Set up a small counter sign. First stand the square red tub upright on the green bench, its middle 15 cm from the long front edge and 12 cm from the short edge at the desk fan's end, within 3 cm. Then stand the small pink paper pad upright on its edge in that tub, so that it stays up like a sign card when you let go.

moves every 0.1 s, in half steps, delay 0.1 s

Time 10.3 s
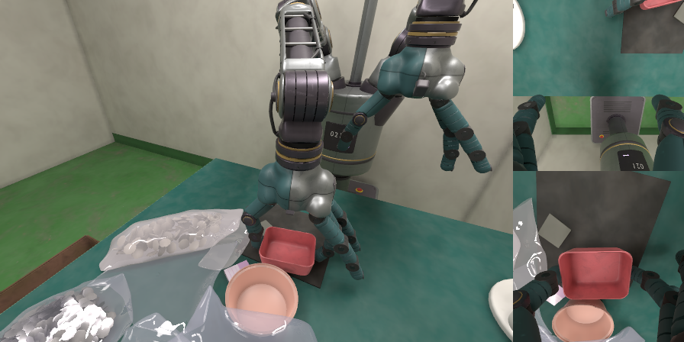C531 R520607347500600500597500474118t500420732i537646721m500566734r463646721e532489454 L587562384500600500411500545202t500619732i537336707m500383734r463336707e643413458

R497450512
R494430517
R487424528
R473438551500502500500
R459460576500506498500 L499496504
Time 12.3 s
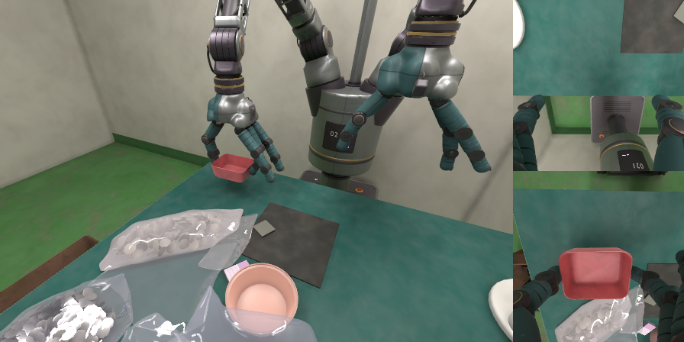C531 R479595426500600498590499456118t500420732i537646721m500566734r463646721e500434510 L587562384500600500411500545202t500619732i537336707m500383734r463336707e643413458

R476552550
R487554530504502499500
R492542517 L502498500
R498530510
R498518508
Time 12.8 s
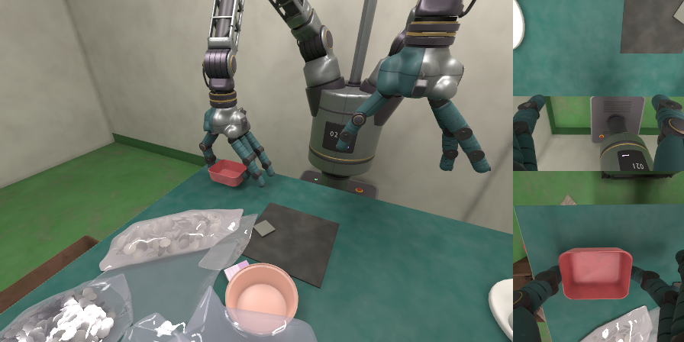C531 R475608434501600500589499455118t500420732i537646721m500566734r463646721e496439508 L587562384500600500411500545202t500619732i537336707m500383734r463336707e643413458

hold
R501500502
R501498502500500502500
hold
hold
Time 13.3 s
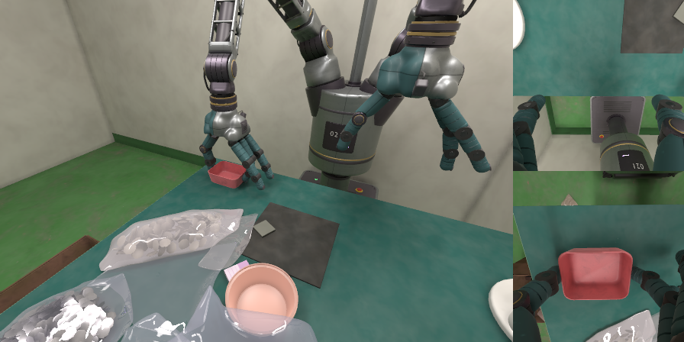C531 R475609435500600500589500455117t500421732i537646721m500566734r463646721e496439508 L587562384500600500411500545202t500619732i537336707m500383734r463336707e643413458

hold
Rm500495500 Lt500499500m500501500
Rt500501500m500498500 Lt500493500m500507500
Rt500499500m500501500 Lt500488500m500512500
Lt500489500m500511500
Rt500498500m500502500 Lt500491500m500511500
Rt500497500m500502500 Lt500493500m500511500
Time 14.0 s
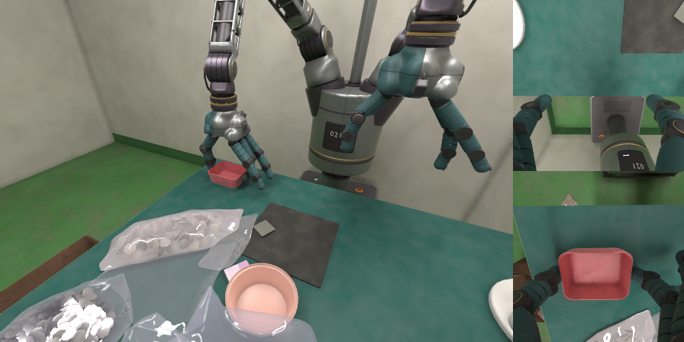C531 R475609435500600500589500455120t500419732i537646721m500568734r463646721e496439508 L587562384500600500411500545179t500606733i537336707m500398735r463336707e643413458

Rt500496500m500504500 Lt500494500m500511500
Rt500492500i500509494m500513500r500509494 Lt500494499m500511499
Rt500492500i500514490m500514500r500513490 Lt500493499m500511500
Rt500496500i500514489r500513490 Lt500492499m500512500
Rt500501500i500509492m500505500r500509492 Lt500492500m500513500
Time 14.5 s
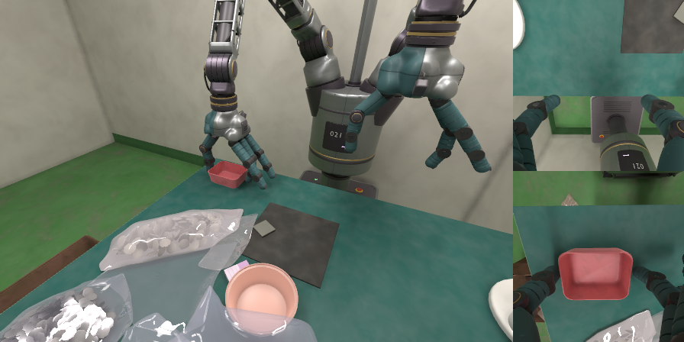C531 R475609435500600500589500455142t500411732i537658712m500582734r463657712e496439508 L587562384500600500411500545151t500595732i537336707m500416735r463336707e643413458

Ri500505495r500506495 Lt500491500m500512500
Ri500503497 Lt500491500m500512500
Lt500491500m500512500
Ri500501499r500501499 Lt500490500m500512500
Lt500490500m500512500
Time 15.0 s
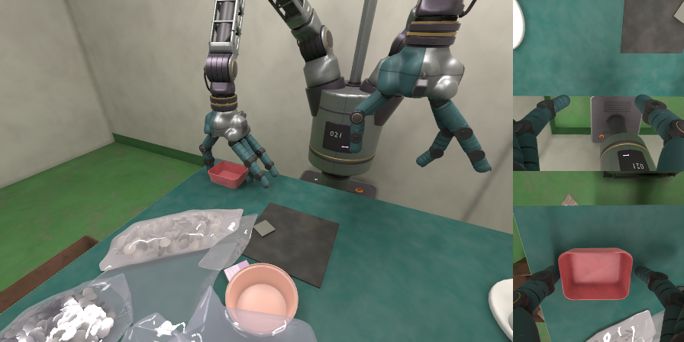C531 R475609435500600500589500455142t500414732i537663707m500584734r463664707e496439508 L587562384500600500411500545122t500584732i537336707m500434734r463336707e643413458

Ri500501500 Lt500489500m500512500
Lt500490500m500512500
Lt500490500m500512500
Lt500489500m500512500
Lt500488500m500512500
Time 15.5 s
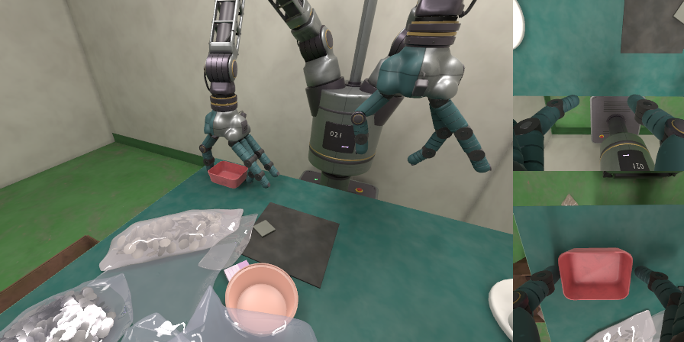C531 R475609435500600500589500455142t500413732i537665706m500584734r463664706e496439508 L587562384500600500411500545089t500570732i537336707m500452735r463336707e643413458

Lt500488500m500512500
Lt500488500m500505500
Lt500488500m500505500
Lt500488500m500502500
Lt500488500m500502500
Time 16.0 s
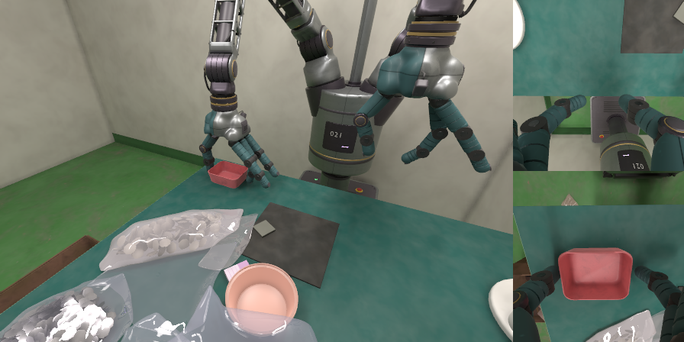C531 R475609435500600500589500455142t500413732i537664707m500584734r463664706e496439508 L587562384500600500411500545059t500552732i537336707m500465735r463336707e643413458

Lt500487500
Lt500499499m500503499
Lt500499500m500501500
Lt500495500
Lt500496499i500501501m500503499r500501501
Lt500499500i500499500m500499500r500499500
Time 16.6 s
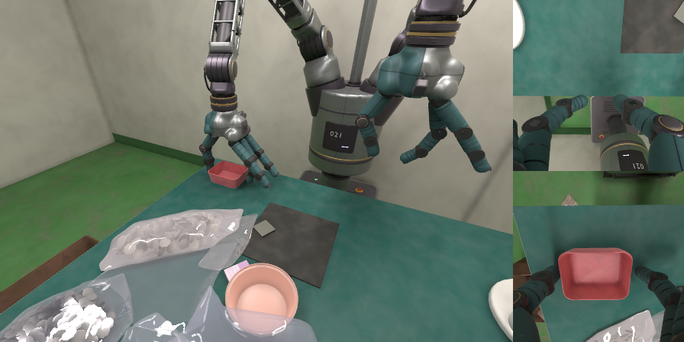C531 R475609435500600500589500455142t500413732i537664707m500584734r463664706e496439508 L587562384500600500411500545046t500541732i537336707m500467734r463336707e643413458

Lt500500501m500499500
Lt500497500i500502502m500502500r500502502
Lt500497500i500501500m500499501r500501500
R502490500 Li500498498r500498498
R502482500
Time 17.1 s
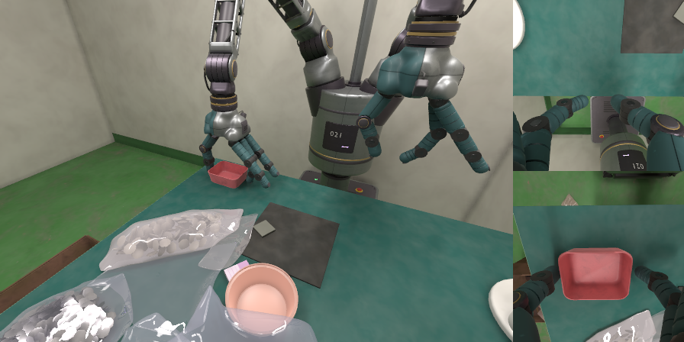C531 R475609435500600500589500455142t500413732i537664707m500584734r463664706e496439508 L587562384500600500411500545041t500538732i537338709m500468734r463338709e643413458

R502470500 Li500496496m500499500r500496496
R501460502 Li500495496r500495495
R501456502
R502460500 Li500497497r500494494
R500472500
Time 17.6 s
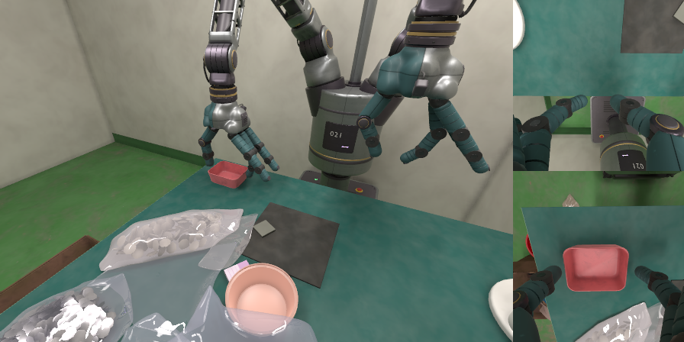C531 R475602435500600500589500455142t500413732i537664707m500584734r463664706e498435511 L587562384500600500411500545042t500537732i537337707m500466735r463340710e643413458

Lr500496496
hold
Lr500496496
Lr500496496
Lr500496496
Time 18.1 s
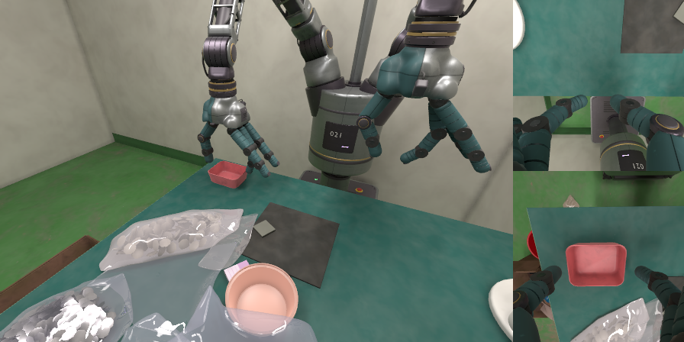C531 R475599435500600500589500455142t500413732i537664707m500584734r463664706e498434513 L587562384500600500411500545042t500537732i537336707m500466735r463342712e643413458

R504496501 Lr500496496
L504496501r500496496
Lr500496496
R502496500 Lr500496496
Lr500496496
Lr500496496
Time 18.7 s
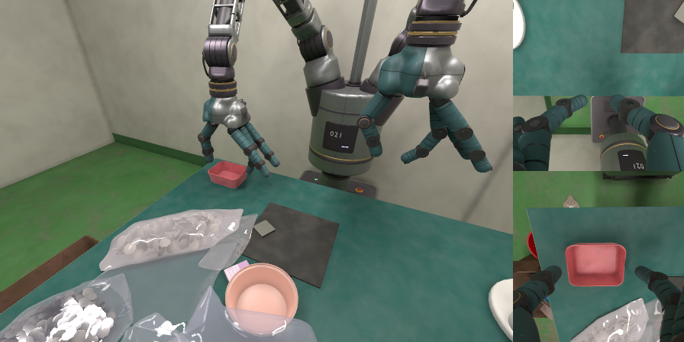C531 R475599434500600500589500455142t500413732i537664707m500584734r463664706e498434513 L587562384500600500411500545042t500537732i537336707m500466735r463345715e643413458

R503492497500498500500t500504500m500495500 Lr500494495
R505478481498494500500t500510500m500490500
R508462461496490499500t500512500m500487500
R510452441494486501500m500487500 Lr500494494
R516456426494480501500t500506500m500488500 Lr500494494
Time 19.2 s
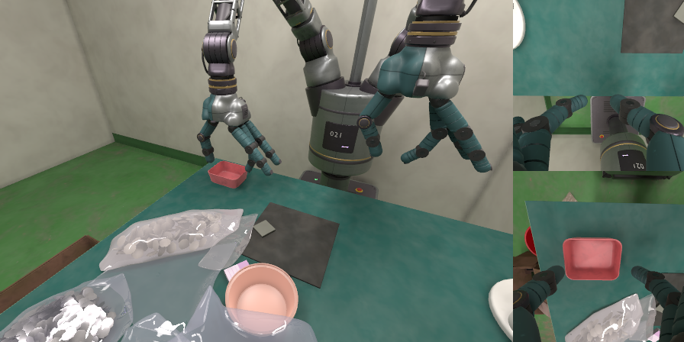C531 R476594428500600498592499460121t500423732i537664707m500572734r463664706e499433512 L587562384500600500411500545042t500537732i537336707m500466735r463344714e643413458

R518472410492474500500t500505500m500488500
R518488401490470500500t500506500m500488500 Lr500491492
R517498397487468501500t500508500m500488500
R519502398485468501500t500511500m500488498
R519502396485468501500t500512500m500488491 Lr500496496
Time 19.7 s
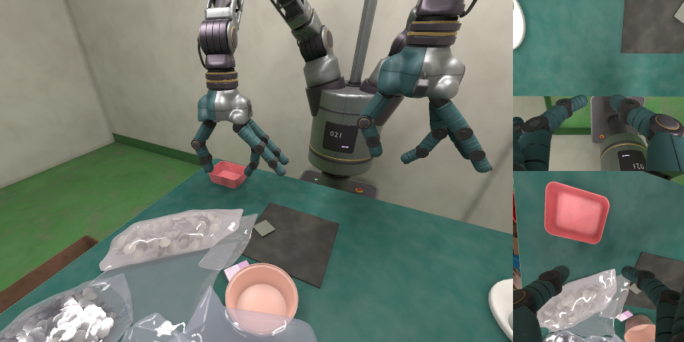C531 R480589406502600492598497482097t500430732i537664707m500556734r463664706e498440505 L587562384500600500411500545042t500537732i537336707m500466735r463342712e643413458

R517502395484468500500t500512500m500489485 Lr500494494
R519502396484468500500t500512499m500495490 Lr500496496
R517504397483468502500t500512492m500497490 Lr500496496
R517504397483468502500t500512486m500498493
R517504397484468500500t500507489 Lr500496496
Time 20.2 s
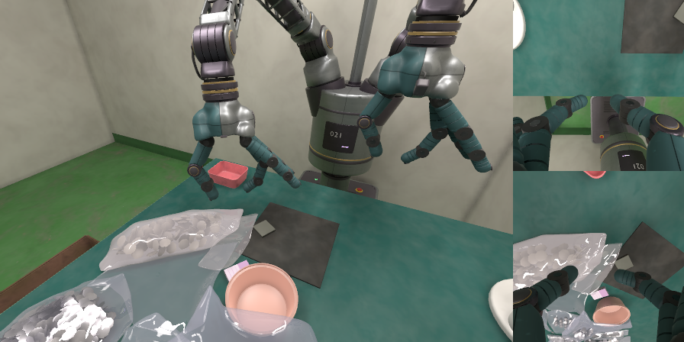C531 R485590375507598483599496516061t500450728i537664707m500540717r463664706e495459489 L587562384500600499411500545042t500537732i537336707m500466735r463344714e644413459

R517504395484470500500t500504491 Lr500496496
R515510397485472501500t500503492 Lr500496497
R516524399485478503500t500502493 Lr500494495
R515536405487484503500t500500502i500499500m500498499r500499501 Lr500493494
R516542417489488502500t500496506i500500499m500500501r500500501 Lr500494494
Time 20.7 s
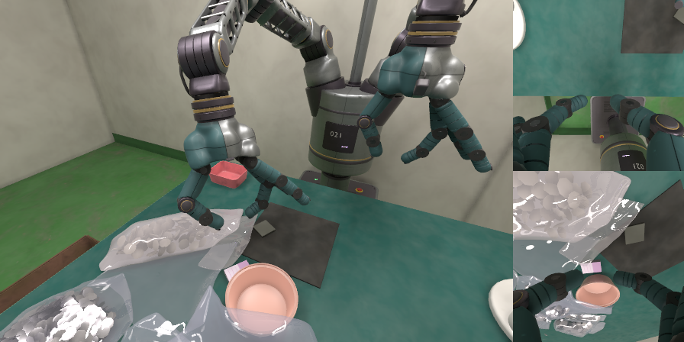C531 R489594348514596477591497542051t500459712i537664707m500539714r463664706e501484472 L587562384500600499411500545042t500537732i537336707m500466735r463344714e644413459

R511540431491492502500t500500499i500501499m500500501 Lr500494494
R509534447 Lr500494494
R505524462493500504500 Lr500496497
R503512480
Lr500495496
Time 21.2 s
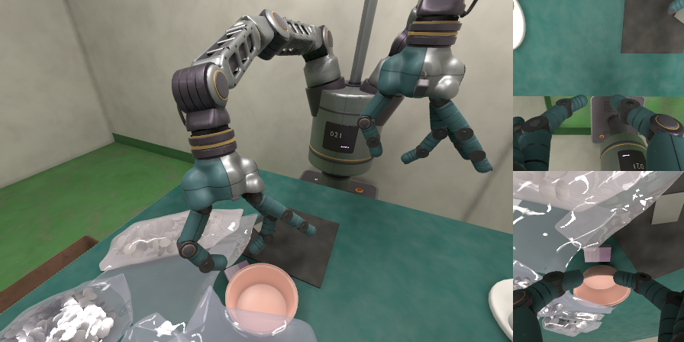C531 R491603334516596475588498548051t500459712i537665706m500539715r463664707e511502462 L587562384500600500411500545042t500537732i537336707m500466735r463344714e644413459

Lr500494494
Lr500494495
hold
hold
hold
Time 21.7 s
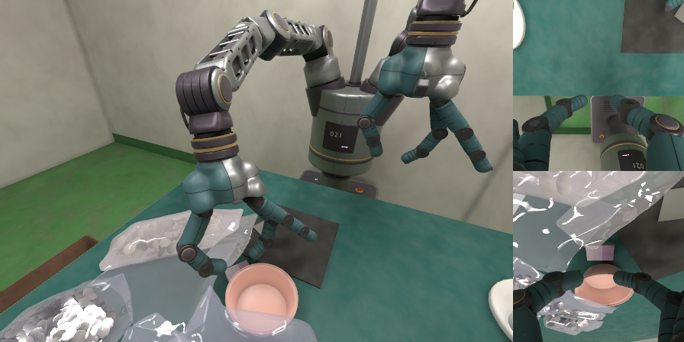C531 R491604333514595473588500547051t500459712i537664706m500539715r463664707e511501462 L587562384500600500411500545042t500537732i537336707m500466735r463336707e644413459

R501496506
hold
hold
hold
hold
R502514509502500500500
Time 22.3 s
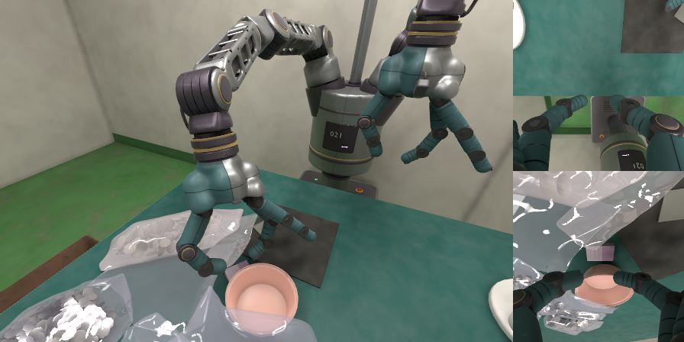C531 R491604333514595473588500547051t500459712i537664706m500539715r463664707e510501462 L587562384500600500411500545042t500537732i537336707m500466735r463336707e644413459

R502532511503500503500
R503542513505500503500
R502536511505500503500
R502526509 L501496502
R502520507
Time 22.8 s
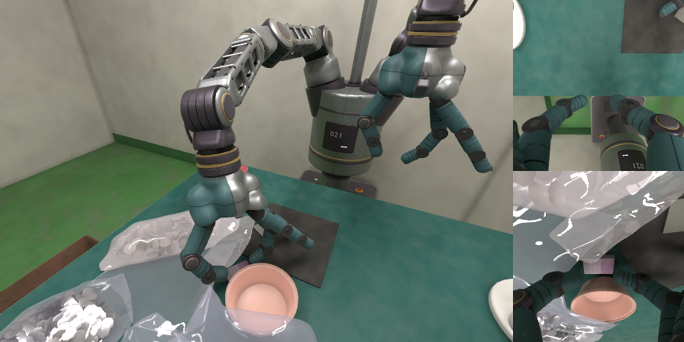C531 R491613335513597477588500547051t500459712i537664706m500539715r463664707e512507460 L587562384500600500411500545042t500537732i537336707m500466735r463336707e644413459

R501514506
R501510504
hold
Rm500500499
hold
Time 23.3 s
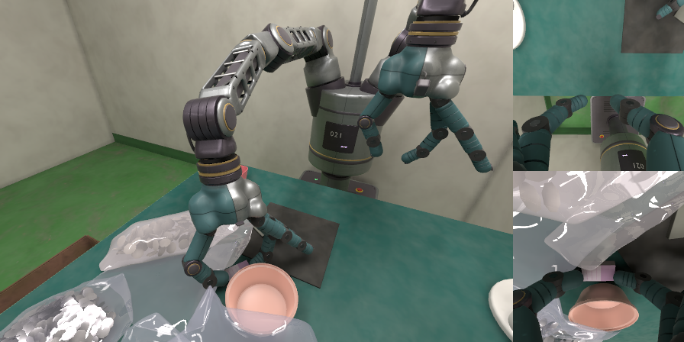C531 R491616335512597477588500547051t500459712i537664706m500539715r463664707e513510460 L587562384500600500411500545042t500537732i537336707m500466735r463336707e644413459

hold
hold
Rt500500499
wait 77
R501500506
R501502506
hold
Rt500500501
